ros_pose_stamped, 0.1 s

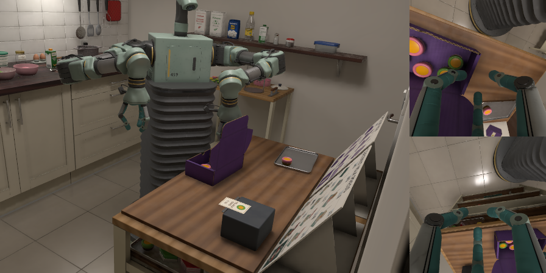R 458 -273 990, 0 0 -100, 0 100 0, 42, tips 0 -29 147, 25 14 147, -25 15 147. L 492 87 941, -17 16 -97, -98 2 17, 48, tips 0 32 146, 28 -16 146, -28 -16 147. Base. Camera 1695 -468 1454, -87 33 -37, 32 94 8
right_pose: {position: {x: 0.4582, y: -0.2730, z: 0.9903}, orientation: {x: 0.000, y: 1.000, z: 0.002, w: 0.001}}
right_gripper: {position: 0.0415}
right_thumb: {thumb_x: 0.0000, thumb_y: -0.0285, thumb_z: 0.1469}
right_index: {index_x: 0.0250, index_y: 0.0139, index_z: 0.1467}
right_middle: {middle_x: -0.0251, middle_y: 0.0147, middle_z: 0.1466}
left_pose: {position: {x: 0.4925, y: 0.0875, z: 0.9415}, orientation: {x: 0.689, y: -0.716, z: -0.116, w: 0.006}}
left_gripper: {position: 0.0482}
left_thumb: {thumb_x: 0.0000, thumb_y: 0.0321, thumb_z: 0.1464}
left_index: {index_x: 0.0276, index_y: -0.0158, index_z: 0.1462}
left_middle: {middle_x: -0.0282, middle_y: -0.0159, middle_z: 0.1467}
base: {forward: 0.0000, left: 0.0000, turn_left: 0.000}

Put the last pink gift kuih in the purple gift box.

right_pose: {position: {x: 0.4583, y: -0.2718, z: 0.9912}, orientation: {x: 0.000, y: 1.000, z: 0.000, w: 0.001}}
right_thumb: {thumb_x: 0.0000, thumb_y: -0.0283, thumb_z: 0.1471}
right_index: {index_x: 0.0247, index_y: 0.0139, index_z: 0.1467}
right_middle: {middle_x: -0.0247, middle_y: 0.0143, middle_z: 0.1466}
left_pose: {position: {x: 0.4616, y: 0.1599, z: 0.9361}, orientation: {x: 0.650, y: -0.758, z: -0.060, w: 0.006}}
left_gripper: {position: 0.0481}
left_thumb: {thumb_x: 0.0000, thumb_y: 0.0318, thumb_z: 0.1464}
left_index: {index_x: 0.0276, index_y: -0.0160, index_z: 0.1462}
left_middle: {middle_x: -0.0280, middle_y: -0.0155, middle_z: 0.1466}
base: {forward: 0.0000, left: -0.0003, turn_left: 0.000}
